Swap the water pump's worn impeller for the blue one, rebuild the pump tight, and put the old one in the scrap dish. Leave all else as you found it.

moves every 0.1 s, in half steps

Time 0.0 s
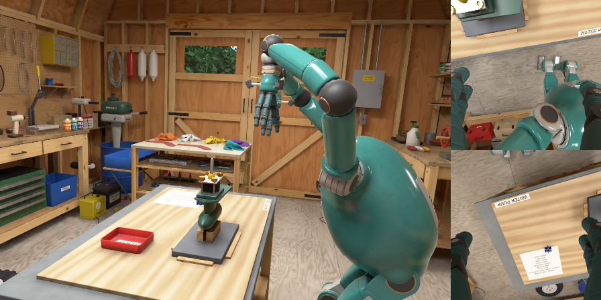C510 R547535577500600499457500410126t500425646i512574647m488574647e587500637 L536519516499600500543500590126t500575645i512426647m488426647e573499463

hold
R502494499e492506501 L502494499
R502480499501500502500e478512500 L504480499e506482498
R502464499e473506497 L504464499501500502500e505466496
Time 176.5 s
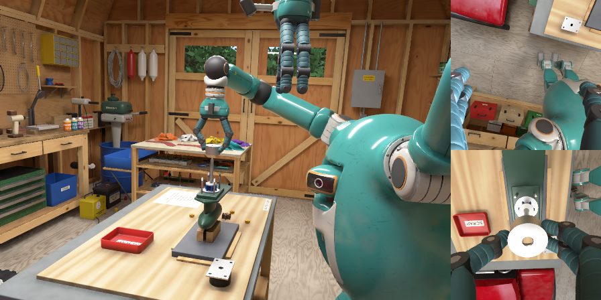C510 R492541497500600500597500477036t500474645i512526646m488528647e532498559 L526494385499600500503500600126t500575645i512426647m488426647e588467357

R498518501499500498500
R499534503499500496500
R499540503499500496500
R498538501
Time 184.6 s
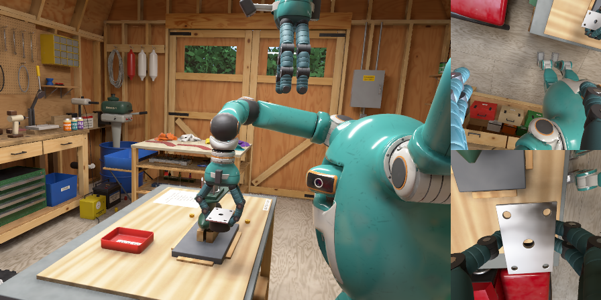C510 R500577452499600500597501477045t500469644i512531646m488532646e517513523 L525494385499600500503500600126t500575645i512426647m488426647e588466357

R489396566
R487396572
R486402576
R484406581
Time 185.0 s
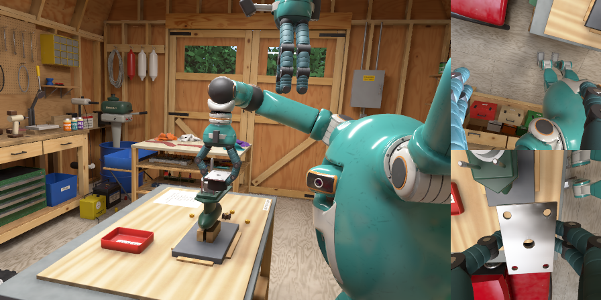C510 R497555468500600500597500477045t500469644i512531646m488532646e522503537 L525494385499600500503500600126t500575645i512426647m488426647e588467357

R484412586
R483418590
R482432593
R483450590
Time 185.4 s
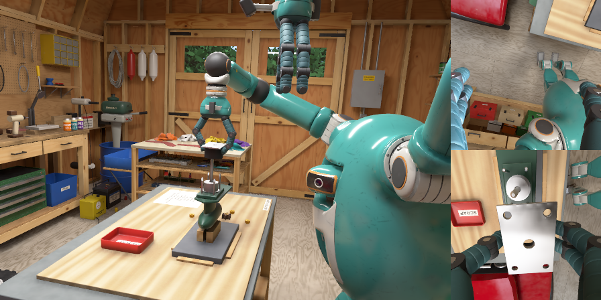C510 R493539487500600500597500477045t500469644i512531646m488532646e528496550 L525494385499600500503500600126t500575645i512426647m488426647e588467357

R489486566
R492512540
R495516515
hold
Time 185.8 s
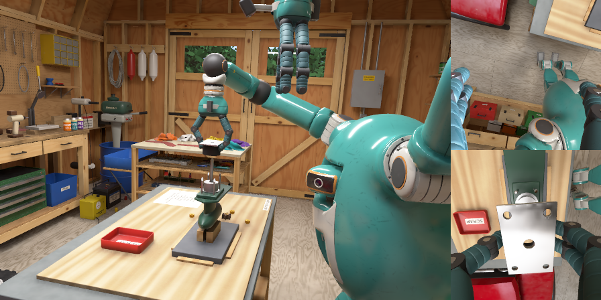C510 R491540495500600500597500477045t500469644i512531646m488532646e531497556 L525494385499600500503500600126t500575645i512426647m488426647e588467357

R502500499
hold
R501502502
R500514506499502498500e505500509
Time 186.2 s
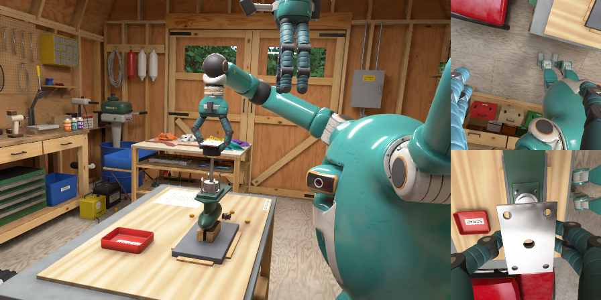C510 R491540495500600500597500477045t500469644i512531646m488532646e531497557 L525494385499600500503500600126t500575645i512426647m488426647e588466357

R502528512
R502538510499502498500
R501544504
R500540500
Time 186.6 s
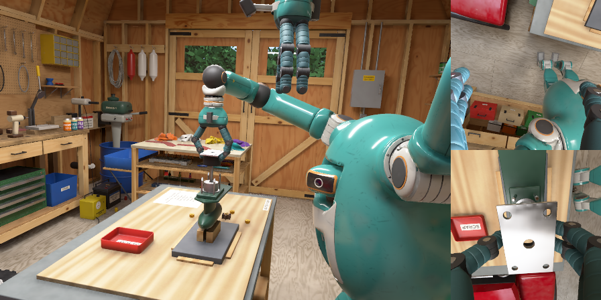C510 R492549497502600500597498476045t500469644i512531646m488532646e531500559 L525494385499600500503501600126t500575645i512426647m488426647e588466357

R498532501
R500524500
R500522500
R500512500
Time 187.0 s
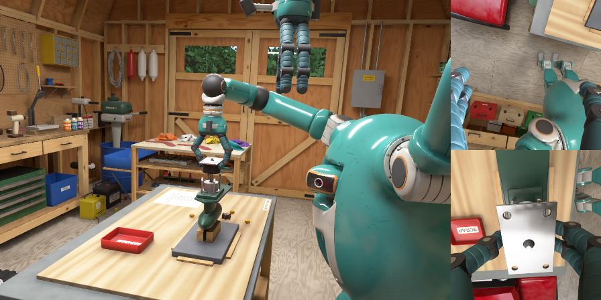C510 R492555497502600500597498476045t500469644i512531646m488532646e531503560 L525494385499600500503501600126t500575645i512426647m488426647e588466357

hold
hold
hold
hold
R500518500
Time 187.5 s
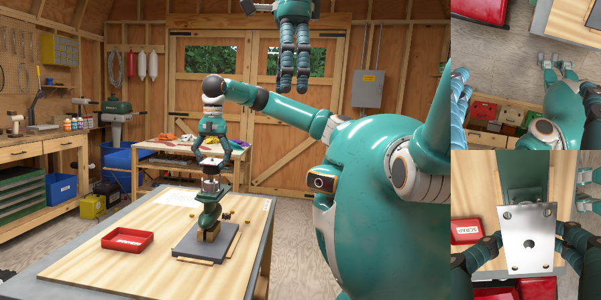C510 R492555497501600500597499476045t500469644i512531646m488532646e531503560 L525494385499600500503500600126t500575645i512426647m488426647e588466357

R500538500497500499500
R500542500
R498530501
R500526500
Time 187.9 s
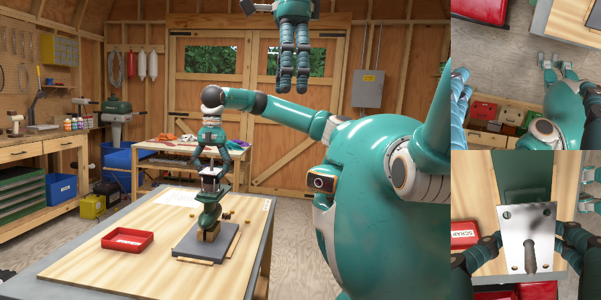C510 R492563497502600499597498476045t500470644i512532646m488532646e530507561 L525494385499600500503501600126t500575645i512426647m488426647e588466357

R500524500
R500530500t500540482i500466488m500464487
R498534501
R498532501
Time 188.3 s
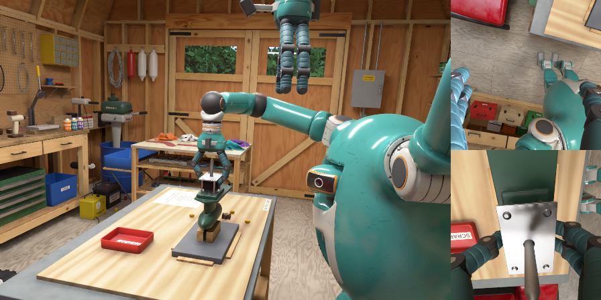C510 R492568497502600499597498476045t500470644i512532646m488532646e530509562 L525494385499600500503500600126t500575645i512426647m488426647e588466357

R499528498
R499520498
R500516500
hold
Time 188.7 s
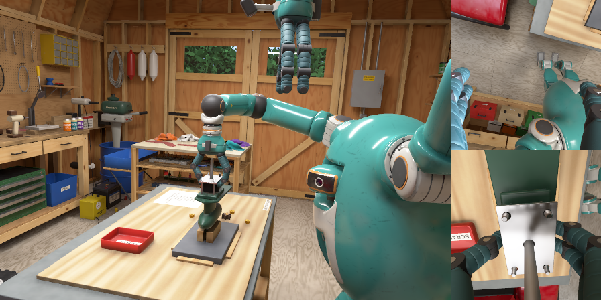C510 R492569497502600498597498476045t500470644i512531646m488532646e529510562 L526494385499600500503501600126t500575645i512426647m488426647e588466357

hold
R500508500502498499500t500531489i500474493m500472492
R500500500502496499500t500511497i500491498m500490498
Rt500499500i500501500m500501500
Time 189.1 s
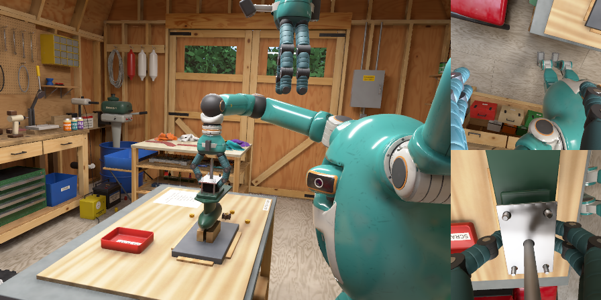C510 R492569497502600499597498478047t500469644i512532646m488533646e529510562 L525494385499600499503501600126t500575645i512426647m488426647e588467357

R500500500500500500500t500498500i500502500m500502500
R500500500500502500500t500497500i500502500m500503500
R500498500500502500500t500497500i500503500m500503500
R498480501t500490500i500509500m500508500
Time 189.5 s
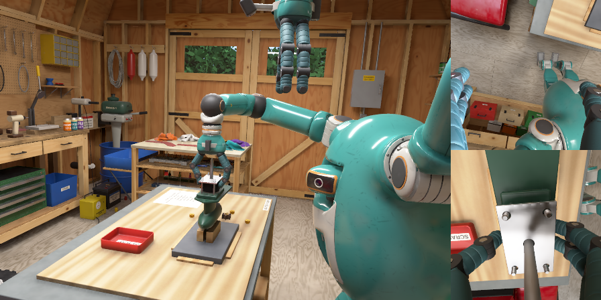C510 R492568497502600499597498477054t500465644i512536646m488537646e529510562 L525494385499600500503501600126t500575645i512426647m488426647e588466357

R500456506t500491501m500507500
R500440528
R499438554i500502500
R498460584
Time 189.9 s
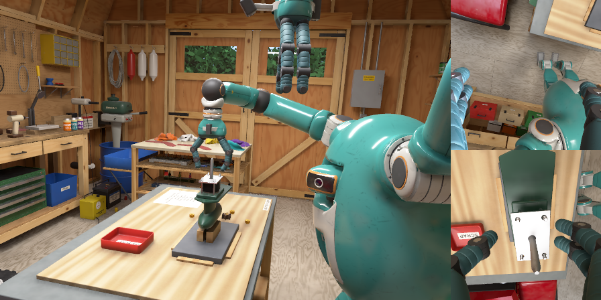C510 R491556505502600499597498477069t500457645i512543646m488543646e533505565 L526494385499600500503500600126t500575645i512426647m488426647e588466357

R498492606501500502500
R497524610e554508563
R497544608
R498562600
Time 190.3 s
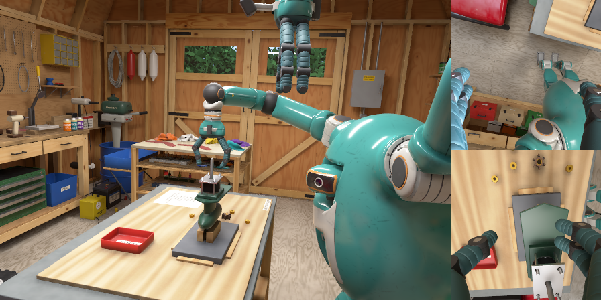C510 R490562529501600499597498477069t500457645i512543646m488543646e544507578 L526494385499600500503500600126t500575645i512426647m488426647e588466357

R498578589503500501500
R497590576
R497598565501500502500
R497606555
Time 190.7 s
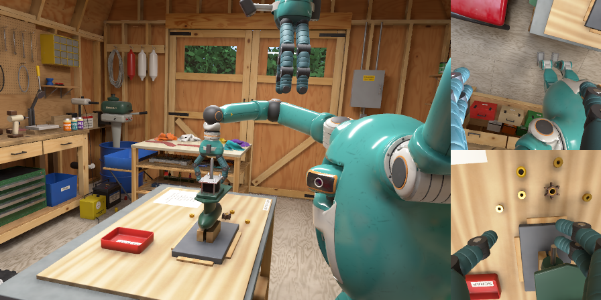C510 R490582545501600499597499477069t500457645i512543646m488543646e551515586 L525494385499600500503500600126t500575645i512426647m488426647e588466357

R497608542
R498606529e498534505
R498598516501500502500
R499576509
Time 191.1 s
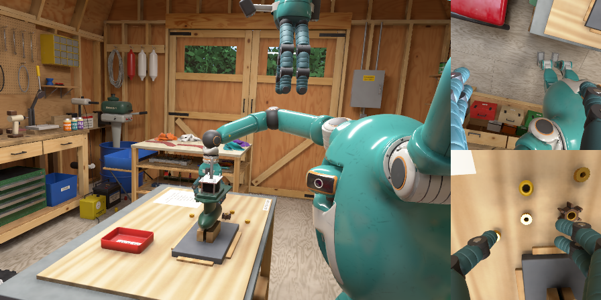C510 R489604550501600500597499477069t500457645i512543646m488543646e551523588 L525494385499600500503500600126t500575645i512426647m488426647e588467357

R499548503
R500526500
hold
hold
hold
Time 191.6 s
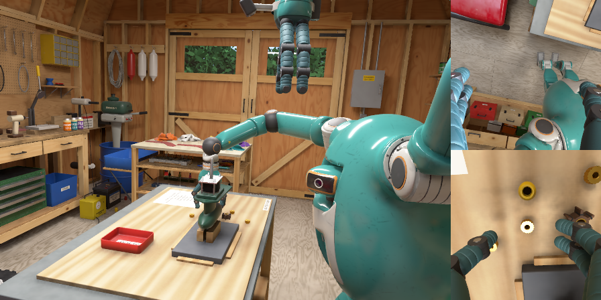C510 R489609550500600500597500477069t500457645i512543646m488543646e550526587 L525494385499600500503500600126t500575645i512426647m488426647e588467357

R501504502t500509500i500491500m500491500
R501508502t500512500i500488500m500488500
R500512500t500512500i500488500m500488500
R498512501t500512500i500488500m500488500
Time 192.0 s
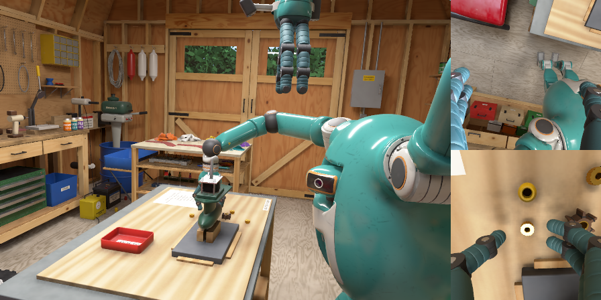C510 R489611551500600500597500477046t500468645i512531646m488531646e550526587 L525494385499600500503500600126t500575645i512426647m488426647e588467357

R498512501t500512500i500489500m500488500
R500510500t500511500i500489500m500488500
R500510500t500505499i500497500m500496500
R500512500t500518493i500487496m500487496
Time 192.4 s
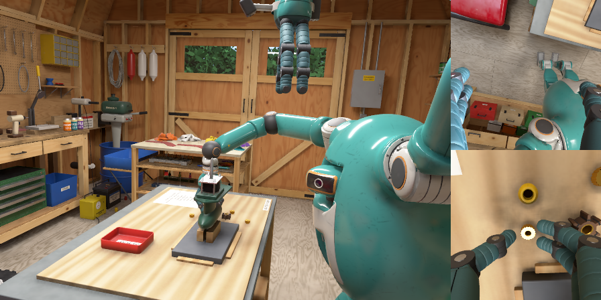C510 R489613551500600500597500477023t500480645i512521646m488520646e550528587 L525494385499600500503500600126t500575645i512426647m488426647e588467357

R500512500t500503500i500499500m500498500
R500510500t500512496i500490497m500490497
R500506500t500492504i500502502m500503502
hold
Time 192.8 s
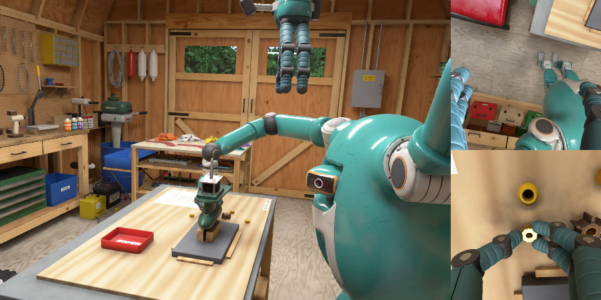C510 R489615551500600500597500477013t500485644i512516645m488515646e549529587 L525494385499600500503500600126t500575645i512426647m488426647e588467357

Rt500491503i500504502m500504502
Rt500497501i500502501
R498500501t500505500i500497500m500496500
R498500501502500499500i500495500m500495500
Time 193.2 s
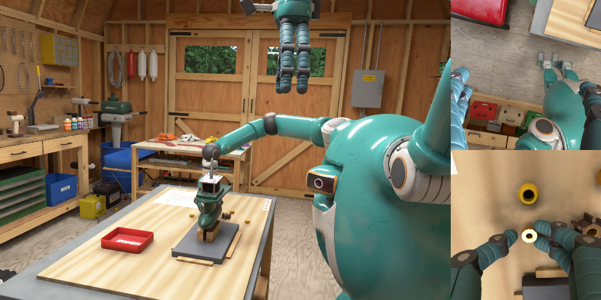C510 R489615551500600500597500477016t500483646i512517647m488516647e549529587 L525494385499600500503500600126t500575645i512426647m488426647e588467357

R498500501t500506500m500494500
Rt500506500i500495500m500494500
Rt500501500i500495500m500494500
R500502500t500504498i500498499m500497499
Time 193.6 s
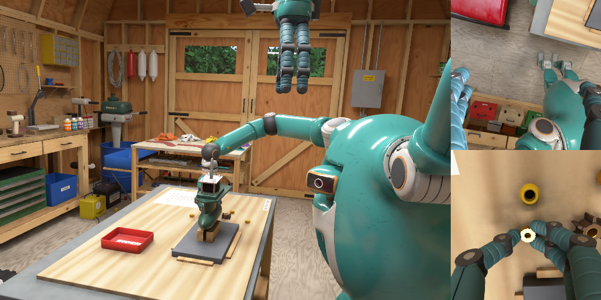C510 R489615551500600500597500477010t500486647i512513647m488512648e549529587 L525494385499600500503500600126t500575645i512426647m488426647e588467357

Rt500508496i500496498m500495497
Rt500513494i500494497m500493496
Ri500492497m500492496
R500496500
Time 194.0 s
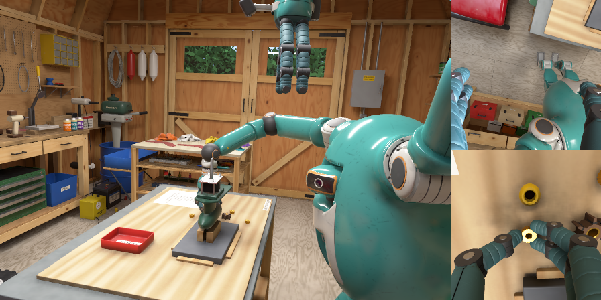C510 R489615551500600500597500477007t500488645i512513647m488512646e549529587 L525494385499600500503500600126t500575645i512426647m488426647e588467357

R500480500t500510496m500491497
R499456498
R500430496
R501408491500502500500
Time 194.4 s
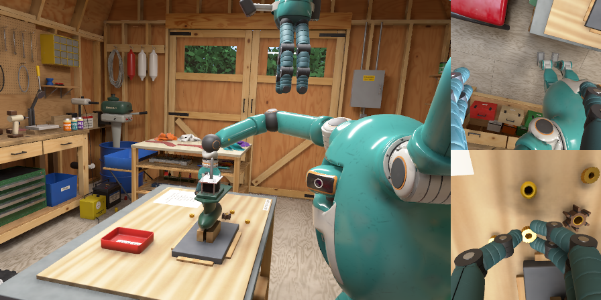C510 R489603550500600500597500477007t500488645i512513646m488512647e550525587 L525494385499600500503500600126t500575645i512426647m488426647e588467357

R501396485
R500392478e502454495
R497392471e496454489
R497392465500502500500
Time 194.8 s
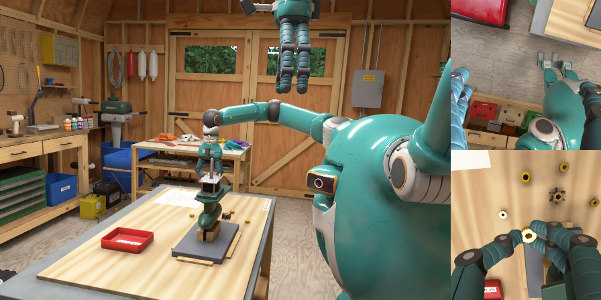C510 R488580545500600500597501476007t500488645i512513646m488512647e551515587 L525494385499600500503501600126t500575645i512426647m488426647e588467357

R498396456
R497400448499502498500
R495406438
R495412431500502500500
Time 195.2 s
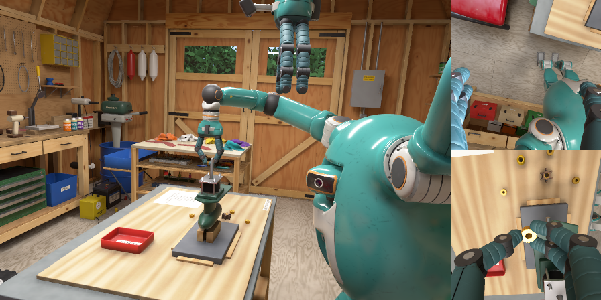C510 R488558533500600500597500474007t500488645i512513646m488512647e547508581 L525494385499600499503501600126t500575645i512426647m488426647e588467357

R494418423500504500500
R495424414
R494436406e456464436
R492448400500502500500e456468429
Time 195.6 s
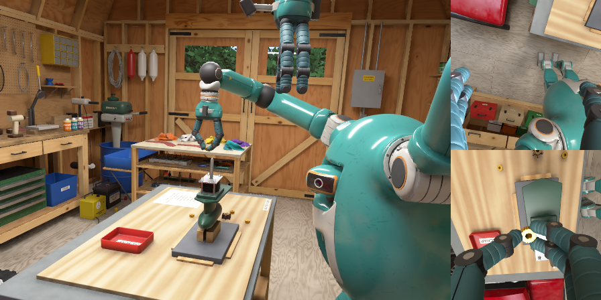C510 R487543514500600501596500472007t500488645i512513646m488512647e538501569 L525494385499600499503501600126t500575645i512426647m488426647e588467357

R492468396e456476425
R493488393e458486424
R493518409e463500437
R493542432
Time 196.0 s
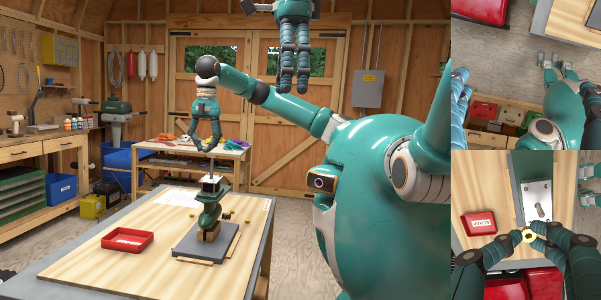C510 R486543493500600501596500472007t500488645i512513646m488512647e529498553 L525494385499600500503501600126t500575645i512426647m488426647e588466357

R496548461i500491496
R500540483
R500524496
hold
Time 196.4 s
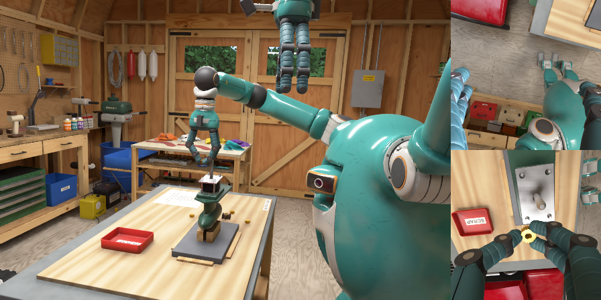C510 R485550489499600501596501472007t500488645i512512646m488512647e526501551 L526494385499600500503501600126t500575645i512426647m488426647e588467357

R500500500
hold
R501504502
R499520503499502498500
R498536501
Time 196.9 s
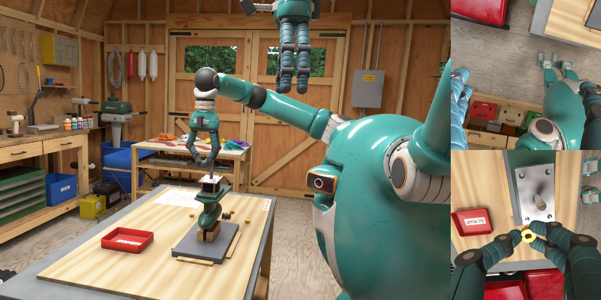C510 R485551489500600500596500471007t500488645i512512646m488512647e526502551 L526494385499600500503500600126t500575645i512426647m488426647e588467357

R498542501499500498500
R498536501
R498526501
R500518500
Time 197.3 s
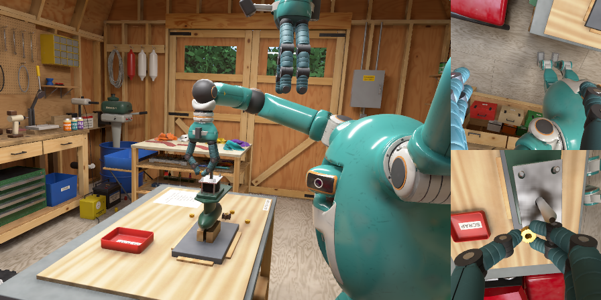C510 R485559489501600500596499471007t500488645i512512646m488512647e525506552 L525494385499600500503500600126t500575645i512426647m488426647e588467357

R500514500
R500514500500502500500
R500508500500514500500
R500504500500530500500
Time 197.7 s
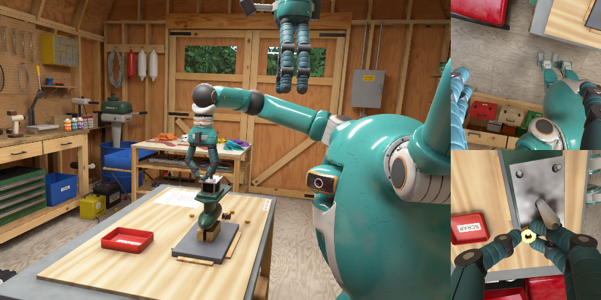C510 R485562489501600500594499467007t500488645i512512646m488512647e525507552 L525494385499600500503500600126t500575645i512426647m488426647e588467357

R501500502500560500500
R499500503500586500500
R499502503499598498500
R501500502499594498500
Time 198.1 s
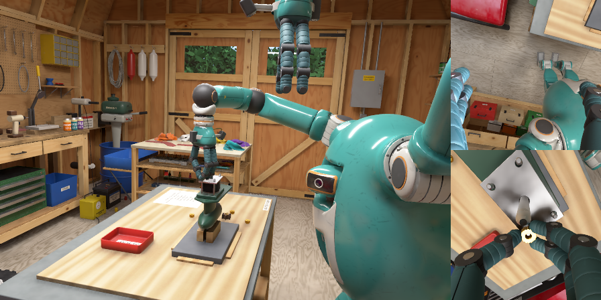C510 R485562490501600500562500421007t500488645i512512646m488512647e526505552 L526494385499600500503500600126t500575645i512426647m488426647e588467357

R498500501500558500500
R498502501500520500500
R498500501500504500500
hold
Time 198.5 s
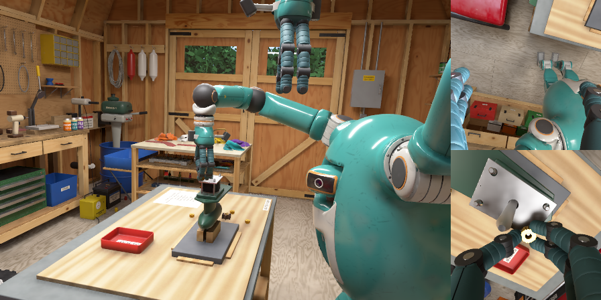C510 R485562490501600500539500408007t500488645i512512646m488512647e526504552 L526494385499600500503500600126t500575645i512426647m488426647e588467357

hold
R499502503500496500500t500507497i500494498m500493497
R499502503500494500500t500502499i500498499m500498499
R500500500t500499500i500501500m500501500
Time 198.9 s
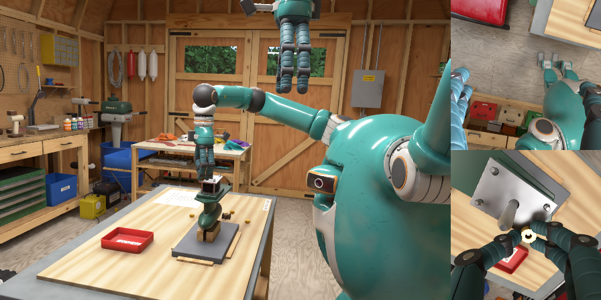C510 R485562490501600500541500409009t500487645i512514646m488512647e526505553 L526494385499600500503500600126t500575645i512426647m488426647e588467357

R501500497t500498500i500502500m500502500
R502500495t500497500i500503500m500503500
R503500492500502500500t500496500i500504500m500504500
R505498492t500487500i500512500m500512500
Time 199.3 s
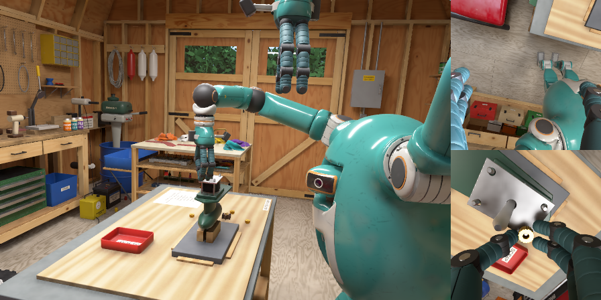C510 R486562489501600500540500409017t500482646i512517646m488516647e526504552 L525494385499600500503501600126t500575645i512426647m488426647e588467357

R505498492t500481499i500514500m500515500
R503498492500502500500t500485499
R502500493t500494500
R505500492t500501500e500490494
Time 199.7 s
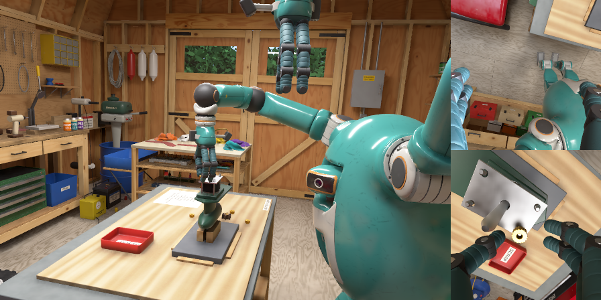C510 R487562487501600500540500408046t500467645i512530646m488529647e526504551 L525494385499600500503500600126t500575645i512426647m488426647e588467357

R509500490
R517498489
R524498489
R521500483
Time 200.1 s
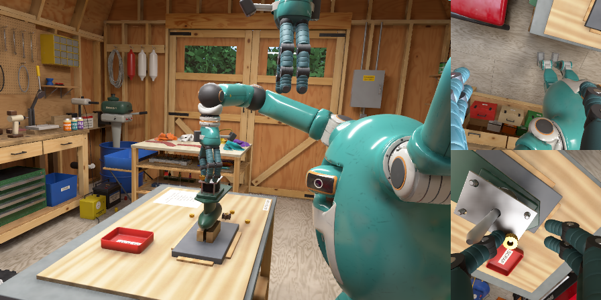C510 R490561485501600500539500408047t500466645i512530646m488530647e526502551 L525494385499600500503501600126t500575645i512426647m488426647e588467357

R518500474t500503500
R512500470t500505500
R504500471t500507500
R488500479t500508500
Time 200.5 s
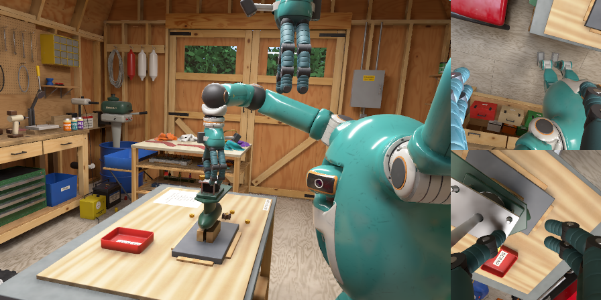C510 R493561480501600500539500408045t500468646i512530646m488530647e525502548 L526494385499600500503501600126t500575645i512426647m488426647e588467357

R477500490
R468500501
R468500510t500499500
R472502522t500495500
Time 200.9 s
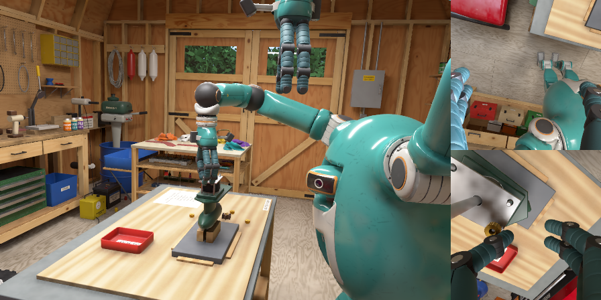C510 R487561480501600500540499408035t500478644i512530646m488530647e524503545 L526494385499600500503500600126t500575645i512426647m488426647e588467357

R479502529t500492501
R485502534t500488502
R493502533t500485503
R510506526t500484503
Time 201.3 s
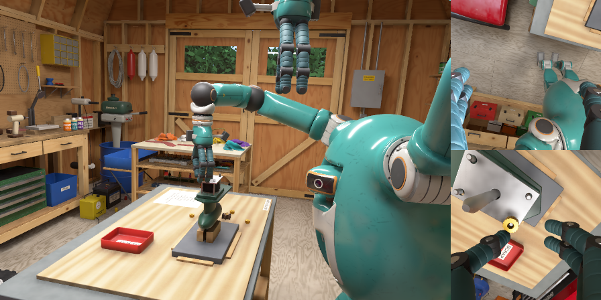C510 R485561485501600500540500408044t500469646i512530646m488530647e524503548 L525494385499600500503500600126t500575645i512426647m488426647e588467357

R522504513t500489501
R525500499t500499500
R527500492t500504500
R522500485
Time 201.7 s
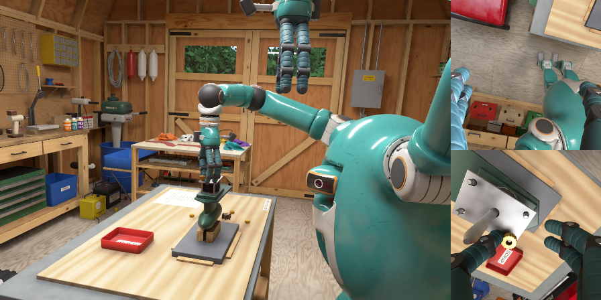C510 R490561485500600500539500408049t500464646i512530646m488530647e526503551 L525494385499600500503500600126t500575645i512426647m488426647e588467357

R517500478t500505500
R513500472t500507499
R506500470t500508499
R491500476t500509498
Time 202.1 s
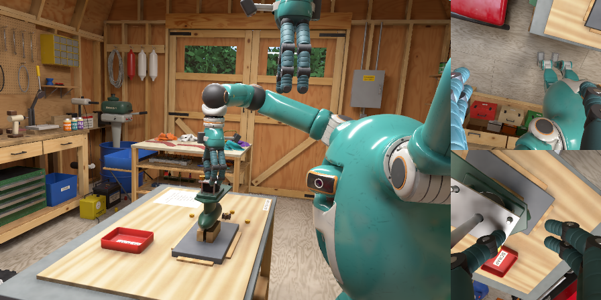C510 R493562480501600500539500408045t500468646i512530646m488530647e525502548 L526494385499600500503501600126t500575645i512426647m488426647e588467357

R476500488
R468500500
R469500510t500499500
R474502521t500496501
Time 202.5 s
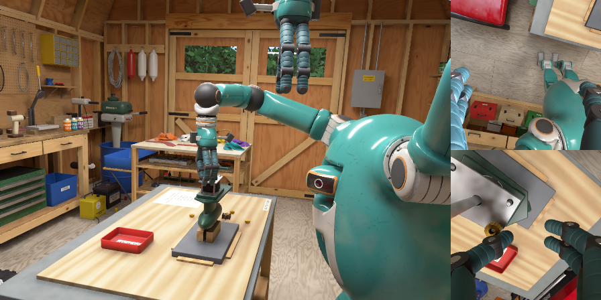C510 R487561479501600500540499408035t500478643i512530646m488530647e524503545 L526494385499600500503500600126t500575645i512426647m488426647e588467357

R479502529t500493502
R487502533t500489503
R496502534t500486504
R507506529t500484504
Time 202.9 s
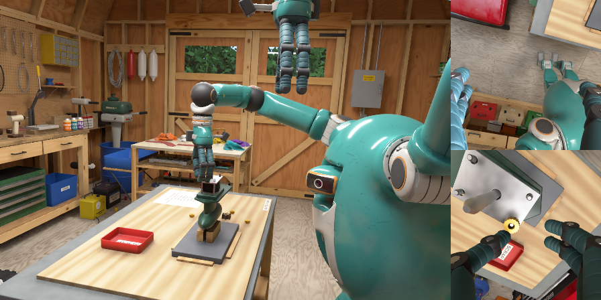C510 R485561485501600500540500408043t500470646i512530646m488530647e524503548 L525494385499600500503500600126t500575645i512426647m488426647e588467357

R515506522t500489502
R512500508t500499500
Rt500504499
hold
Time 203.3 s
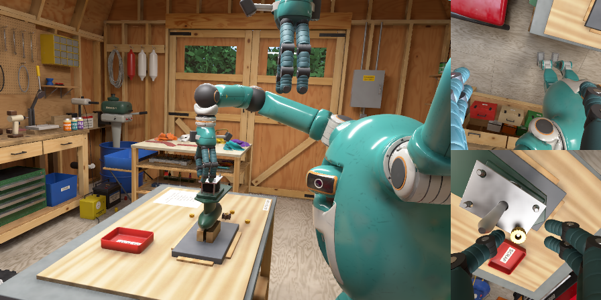C510 R487562487501600500540500408046t500467646i512530646m488530647e526504551 L525494385499600500503500600126t500575645i512426647m488426647e588467357

Rt500503499
R502500499
R516498492
R528498483
R527498477501500502500
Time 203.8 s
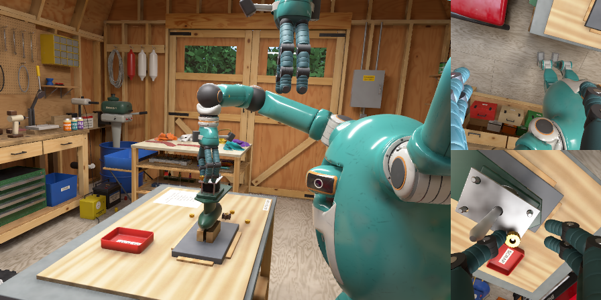C510 R490561485500600500540500408046t500467646i512530646m488530647e526503551 L525494385499600500503500600126t500575645i512426647m488426647e588467357

R520500473
R513500472t500505500
R504500471t500507499
R490500478t500507499
